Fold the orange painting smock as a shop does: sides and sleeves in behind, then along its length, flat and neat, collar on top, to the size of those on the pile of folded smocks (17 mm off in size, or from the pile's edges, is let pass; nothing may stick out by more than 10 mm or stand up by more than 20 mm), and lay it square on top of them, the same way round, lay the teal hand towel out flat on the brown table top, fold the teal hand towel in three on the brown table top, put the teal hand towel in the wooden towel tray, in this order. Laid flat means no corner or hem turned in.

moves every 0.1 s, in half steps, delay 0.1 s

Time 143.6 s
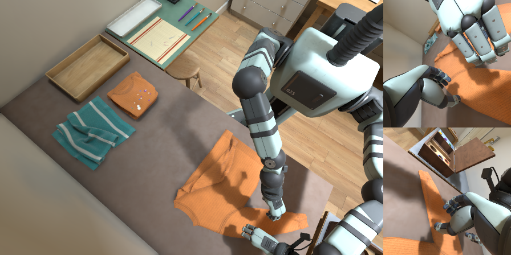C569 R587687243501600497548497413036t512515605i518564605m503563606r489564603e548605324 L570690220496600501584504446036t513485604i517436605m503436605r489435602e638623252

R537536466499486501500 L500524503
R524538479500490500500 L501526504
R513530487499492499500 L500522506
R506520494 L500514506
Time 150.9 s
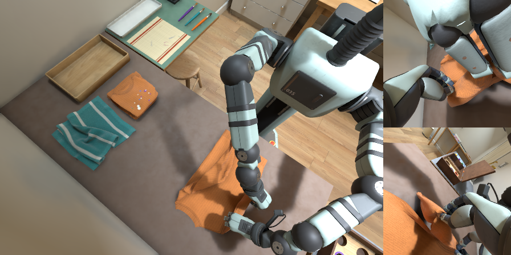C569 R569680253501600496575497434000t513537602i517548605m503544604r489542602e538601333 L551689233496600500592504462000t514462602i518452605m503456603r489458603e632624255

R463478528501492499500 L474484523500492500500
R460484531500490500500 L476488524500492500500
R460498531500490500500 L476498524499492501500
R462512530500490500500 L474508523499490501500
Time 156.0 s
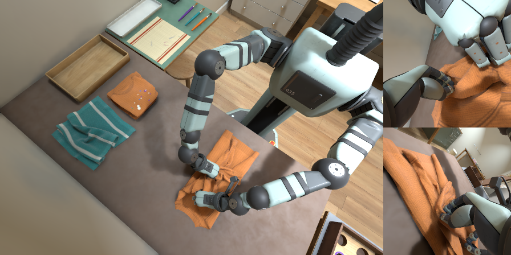C569 R532701279502600497592496462000t514537603i517548606m503545605r489543602e523612344 L525702251497600498599503488000t514462602i518451606m503455604r489456603e614634268

Rt499489502i500504500m500507501 Lt499512502m500493501r500493500
Ri500503500m500504500 Lt499506501i500497500m500497500
Rt500498500m500501500
Ri500499500m500499500r501500500
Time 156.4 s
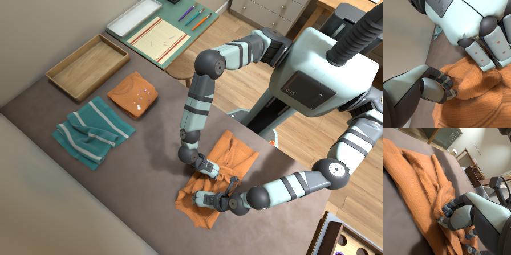C569 R532701279502600497592496462013t512526605i518551605m503552605r489552602e523612344 L525702251497600498599503488012t512473604i518448605m503448605r489448602e614634268

Rt500498500i500503500m500502500r500503500 Lt500502500i500498500m500498500r500497500
hold
Li500498500
Rt500500499i500499500m499500500r500499500 Lr501500500
Rt500497500i500502500m500503500r500502500 Lt500503500i500496500m500497500r500497500
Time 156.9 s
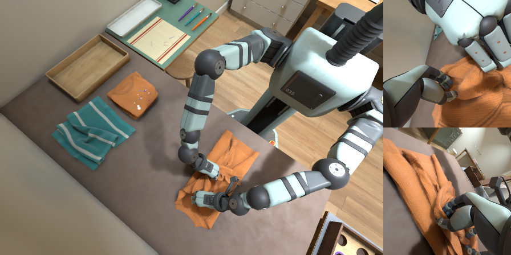C569 R532701279502600497592496462016t512525604i518554605m503554605r489554602e523612344 L525702251497600498599503488016t512475604i518446605m503446605r490446602e614634268

Ri500503500r500503500 Li500497500
L504496501m500497500
Rt500499500i500501500m501500500r500501500 Lm500499500r500500499
R504496501t500497500i500503500m500503500r500503500 Lt500503500i500497500m500497500r500497500
Rt500496500i500503500m500504500r500503500 Lt500503500m500497500
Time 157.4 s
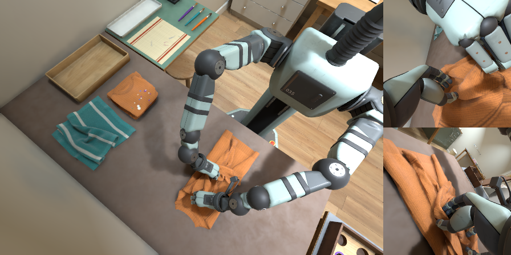C569 R532701279502600497592496462022t512523605i518557605m504556605r489557602e523612344 L525702251497600498599503488022t512478604i518443605m503443605r489443602e614634268

Lr500497500
R501498501
hold
Rt501500500m500499500
Rt500497500i500503500m500503500r500503500 Lt501504500i500497500m500497500r500497500
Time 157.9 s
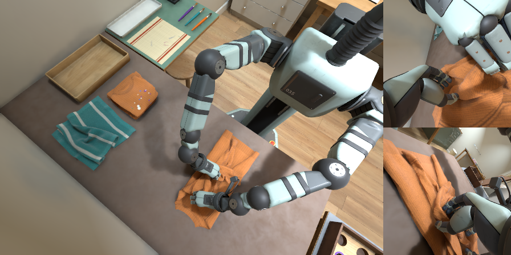C569 R532700279502600497592496462029t512519605i518559605m504560605r489560602e523611344 L525702251497600498599503488027t512480604i518441605m503440605r489440602e614634268

hold
L503496503
Rt500499500m500501500 Lt500501500
hold
L506498503
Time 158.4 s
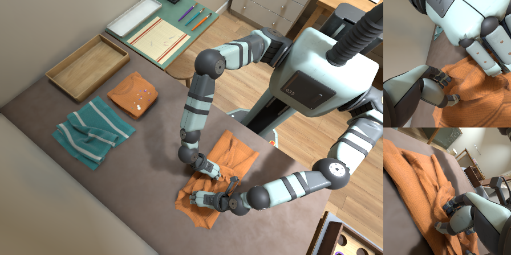C569 R532700279502600497592496462034t512516605i518562605m503563605r489563602e523611344 L524702251497600498599503488034t513484604i518438605m503438605r489437602e613634268

R503496500
hold
L504496501
hold
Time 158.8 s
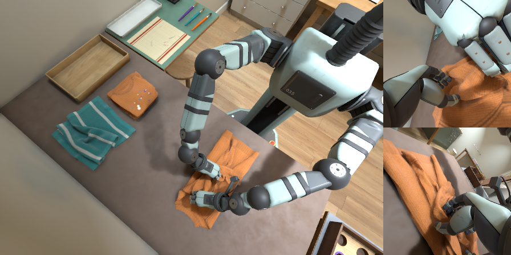C569 R532700279502600497592496462034t512516605i518562605m503563605r489563602e523611344 L525702251497600498599503488034t513484604i518438605m503437605r489437602e614634268

hold
R503496503
R503490503r500501500 L504490501
R501480501t500499500i500501500m500501500 L504480501t500501500i500499500m500499500r500499500
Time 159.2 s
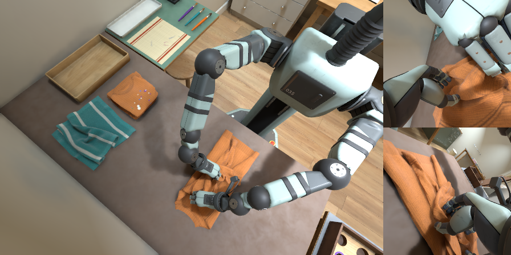C569 R532699279502600497592496462034t512516605i518562605m503563605r489563602e523611344 L525701251497600498599503488034t513484604i518438605m503437605r489437602e614633267

R501468501 L504466501
R504458501500502500500i500501500r500501500 L507454501e501482499
R507452501501506501500t500497500i500503500m500503500r500503500e497480514 L513446499
R513454501503512500500t500498500i500501500m500501500r500501500e496480518 L520444497
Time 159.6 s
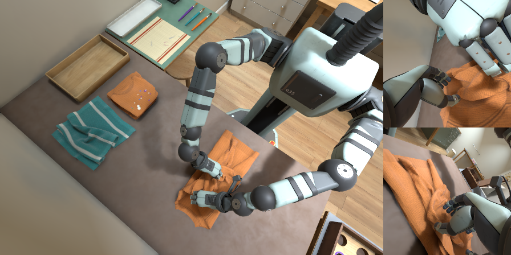C569 R532693279502600497592497461036t512516604i518563605m503564605r489564602e523607346 L525693251496600498599503488035t513485604i518437605m503437605r489436602e615630266

R520466500501522499500t500496500i500503500m500503500r500503500 L531456492
R525480497500528500500t501499500i500501500m500501500r500501500 L541474487501502499500
R528488497500532500500t501497500i500503500m500503500r500503500 L545486483501504496500
R528492497500534500500t500499500i500501500m500501500r500501500 L545488483
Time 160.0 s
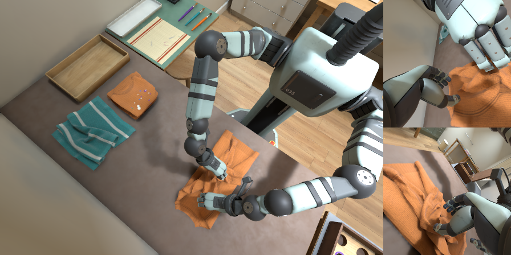C569 R537686278502600497584497446041t512513605i518566605m503566605r489566602e522602351 L532685248497600499599503487035t513485604i518437605m503437605r489436602e621625261

R527494499500534500500t500497500i500503500m500502500r500503500 L547490485501504499500
R528494497500532500500t500499500i500501500m500501500r500501500 L547492485501504499500
R528496497500532500500t500498500i500503500m500502500r500503500 L547492485501504499500
R527496499501532499500i500501500r500501500 L548492483
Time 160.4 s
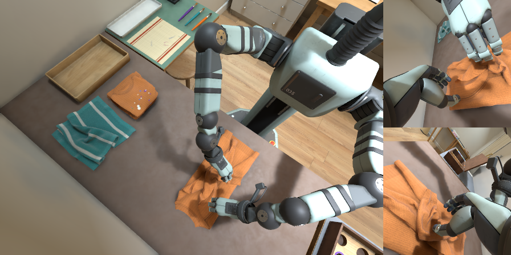C569 R543685277502600497565497424045t513511605i518568605m503568605r489569602e521598355 L542683244499600500599501484035t513485604i518437605m503437605r489436602e632622255

R525496497501534499500t500497500i500502500m500502500r500502500 L550492485500502500500
R527498496500534500500t500498500 L550492485500504500500e538500485
R527500496500532500500t500498500i500502500m500502500r500502500 L552492485501504499500e537506486
R524502496500532500500 L554492486501504499500
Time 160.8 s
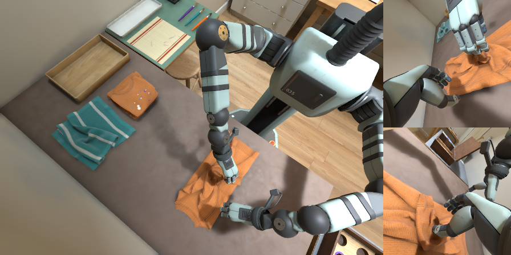C569 R548685276502600497544497410050t512508605i518570606m503570605r489571602e522596355 L553682240499600500598501482035t513485604i518437605m503437605r489436602e642622251

R524504496500532500500t500499500 L557492486500504500500
R527504496500532500500t500498500i500501500m500501500r501502500 L558490487500504500500
R525506494500532500500i500501500m500501500 L562492489500504500500
R524508496500532503500i500502500m500502500 L562492489500504500500
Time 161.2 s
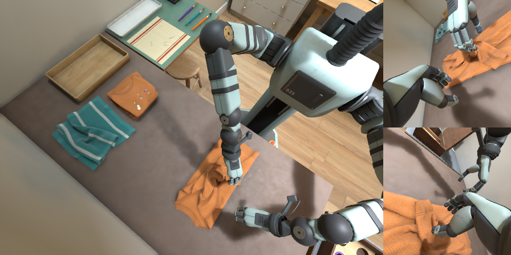C569 R554686275502600497520497402052t512507605i518571606m503572605r490573602e526595351 L566680236499600500598501479035t513485604i518437605m503437605r489436602e654621248

R524510496500534503500 L565492489500504500500
R523510494500534500500t500499500 L566494490499504499500
R523512494500532500500 L564496490499504499500
R520512497499530501500r500501500 L559496492500504500500
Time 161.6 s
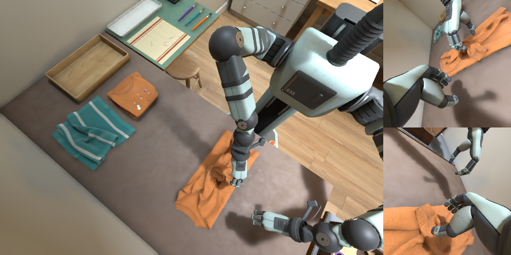C569 R558688273500600497498497400055t512506605i518573606m503573605r490573602e530593346 L578679234500600500597500476035t513485604i518437605m503437605r489436602e663620247

R517512497499524501500e524508468 L551496494
R513510499500520500500 L541496496500502500500
R507506499500514500500 L530498499e518508501
R506504500500508500500 L520498500
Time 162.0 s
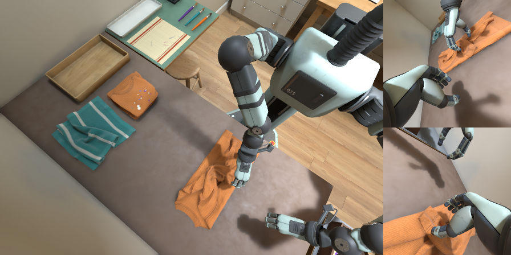C569 R561690272499600497481497402055t512506605i518573606m503573605r490574602e536594339 L589679231499600500597501474035t513485604i518437605m503437605r489436602e673620248

R501502501500504500500
hold
hold
hold
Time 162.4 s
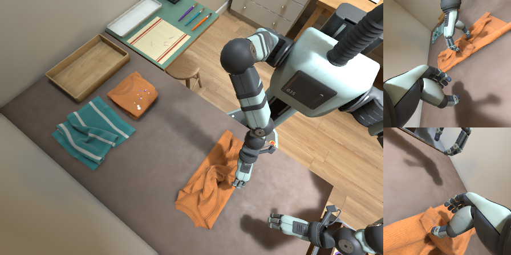C569 R562691272499600497479497402055t512506605i518573606m503573605r490574602e538594337 L590679231499600500597501474035t513485604i518437605m503437605r489436602e675621248

hold
hold
R499498504 L497498503
hold
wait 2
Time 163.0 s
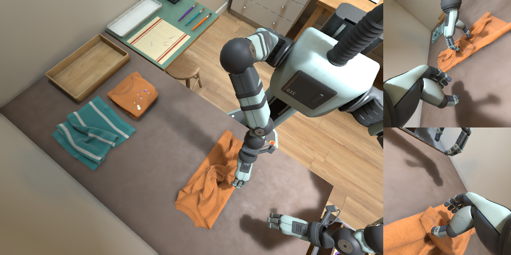C569 R562691272499600497479497402055t512506605i518573606m503573605r490574602e537594337 L590679231499600500597501474035t513485604i518437605m503437605r489436602e675621248

R500500503 L500498503500502500500
R500502503500502500500t500499500i500501500m500501500r500501500
R500508500500504500500
R499516499500506500500t500498500i500502500m500502500r500502500
R499524499499508501500
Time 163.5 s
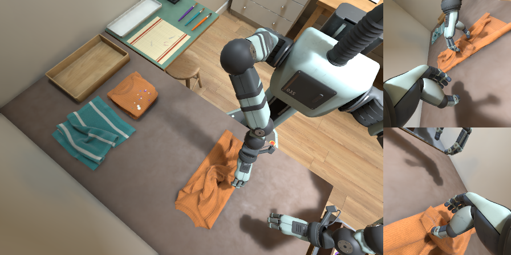C569 R562692272499600497477497403056t512505605i518573606m503574605r490574602e538595336 L590679231499600500596501473035t513485604i518437605m503437605r489436602e675621248

R501530499497508500500t500497500i500503500m500503500r500502500
R501536499499506499500
R500536500500504500500
R499534501
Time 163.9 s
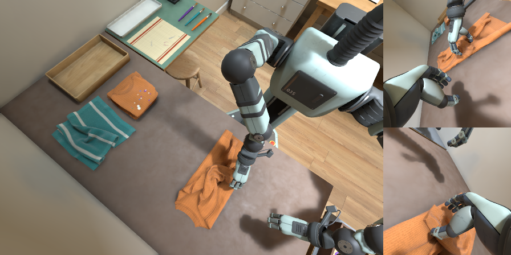C569 R562699271499600497472496404061t512503605i518576606m503576605r490576602e539600332 L590679231499600500596501473035t513485604i518437605m503437605r489436602e675621248

R500526503
R500518503
R500510503
R500504503
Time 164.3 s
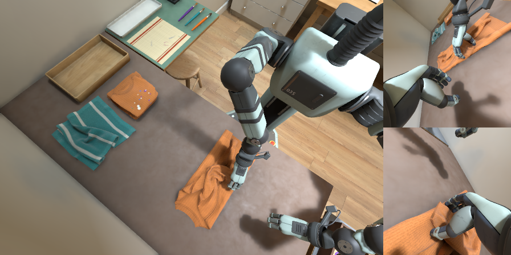C569 R561705271499600497471497404062t512502605i518577606m503577605r490577602e540604330 L590679231499600500596501473035t513485604i518437605m503437605r489436602e675621248

hold
L500500503
hold
Rt500503500i500498500m500497500r500498500
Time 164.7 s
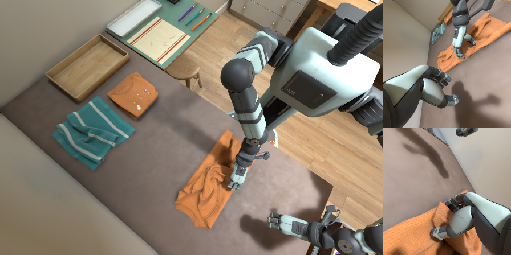C569 R561705271499600497471497404062t512502605i518577606m503577605r490577602e540604330 L590679231499600500596501473035t513485604i518437605m503437605r489436602e675621248

Rt500507500i500497500m500498500r500495500
Rt501515500i499493500m500496500
Rt501522499i499488500m500493500r500496500
Rt501521498i500488500m500492500r500496500
Rt501516497i500490499m500491499r500494500
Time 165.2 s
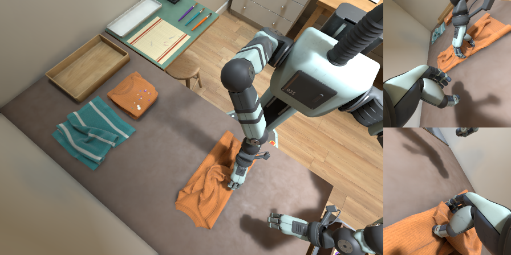C569 R561705271499600497471497404042t513516605i517568606m503571605r490571602e540604330 L590679231499600500596501473035t513485604i518437605m503437605r489436602e675621248

Ri500492499m500491499r500491500
Rt500502499m500493499r500489500
Rt500499501
Rt500495501i501500500m500499500r500497500
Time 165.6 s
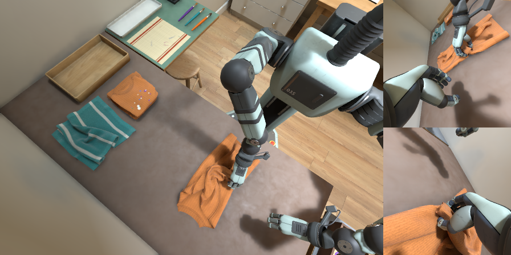C569 R561705271499600497471496404023t513526602i517560605m503563604r490563603e540604330 L590679231499600500596501473035t513485604i518437605m503437605r489436602e675621248

Rt500491502i500504500m500503501r500504500
Rt499488502i500506501m500505501r500508500
Rt499488502i500506501m500505501
Rt499489501i500505501
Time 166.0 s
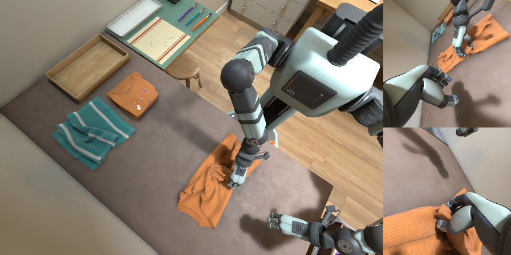C569 R561705271499600497471496404031t513520604i517563605m503564605r490563603e540604330 L590679231499600500596501473035t513485604i518437605m503437605r489436602e675621248

Rt500491500i500503500m500503500
hold
Rt501500500i500498500m500499500r500498500
Rt501506500m500499500r500495500
